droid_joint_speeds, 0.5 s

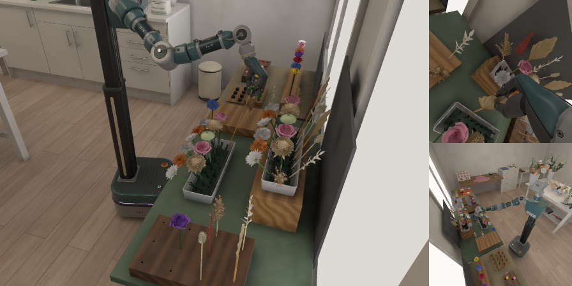R joints 51 43 -19 67 25 -89 0, 621 -489 298, -28 -26 -92, 94 -25 -22, 0, tips 15 39 124, 24 53 125, 6 54 125, -9 40 59, -20 38 56. Torso joints 887. Base. Camera 494 -1661 893, -1 81 -59, 100 3 3

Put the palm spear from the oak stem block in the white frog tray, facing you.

[0.02, 0.00, 0.00, -0.06, 0.02, -0.01, -0.05, 1.00, 0.000, 0.000, 0.000, 0.000, 0.000, 0.000, 0.000, 0.000, 0.000, 0.000, 0.000, 0.000, 0.000, 0.000, 0.000, 0.000, 0.000, 0.000, 0.000]
